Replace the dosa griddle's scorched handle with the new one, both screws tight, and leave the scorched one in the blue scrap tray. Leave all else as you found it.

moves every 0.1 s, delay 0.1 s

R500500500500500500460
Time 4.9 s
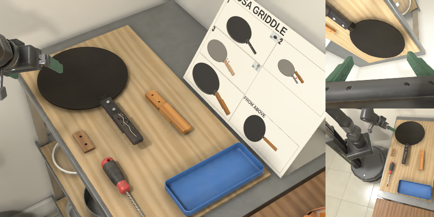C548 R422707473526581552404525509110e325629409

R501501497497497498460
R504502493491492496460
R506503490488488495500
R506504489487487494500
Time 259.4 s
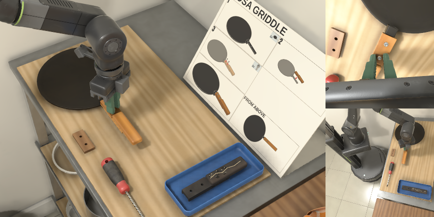C548 R466736470499600500547500588014e396621450

hold
R499499500500500499486
hold
hold
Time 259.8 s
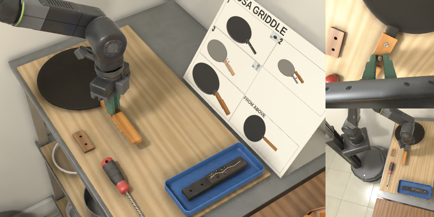C548 R466737470500600500546500589014e396621450

hold
R499499500500504500500
R499499500500523500500
R499499500500543500500
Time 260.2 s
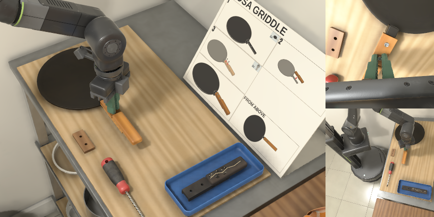C548 R466737470500600500548500588008e396621450

R499499500500553500500
R499499500500555500500
R499499500500555500500
R499499500500555500500
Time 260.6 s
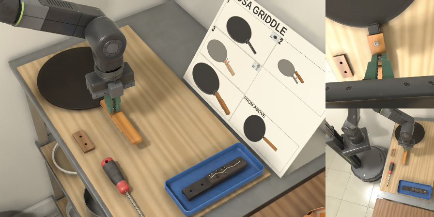C548 R466737470500600500594500535008e396621450

R499498500500555500500
R499498500500555500500
R499498500500554500500
R499498500500554500500
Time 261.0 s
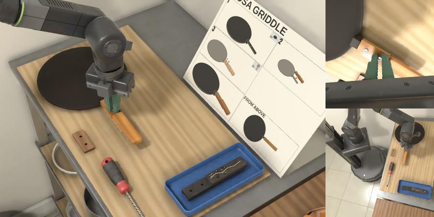C548 R466737470500600500590500457008e396621450

R499498500500555500500
R499498500500555500500
R499498500500555500500
R499498500500555499500
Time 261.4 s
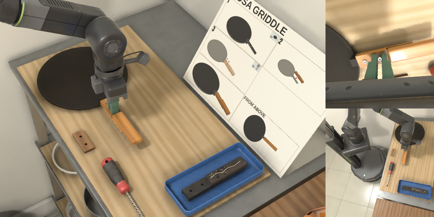C548 R466737470499600500531500405008e396621450

R499498500500555499500
R499498500500555500500
R499498500500555500500
R499498500500555500500
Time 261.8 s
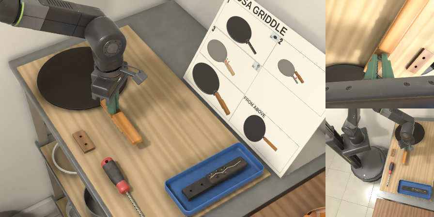C548 R466737470500600500453500412008e396621450

R499498500500555500500
R499498500500553500500
R499498500500541499500
R499498500500526499510
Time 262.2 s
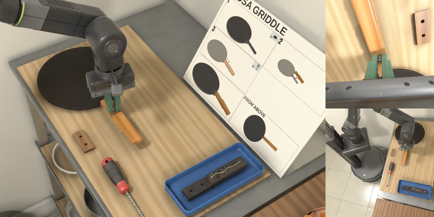C548 R466737470499600500404499472008e396621450

R499498500500513500506
hold
hold
hold
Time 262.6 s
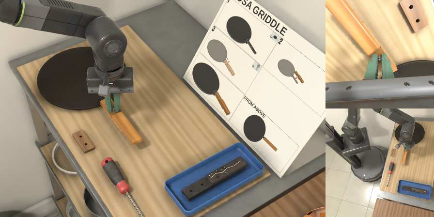C548 R466737470499600500400499496012e396621450

R498500499
hold
hold
hold
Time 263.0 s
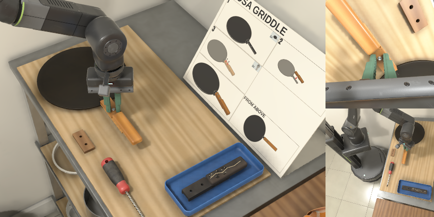C548 R466737470499600500400499496014e396621450

R499495500
R499490500
R499486500
R498486500500496499540
R498490499500477500540
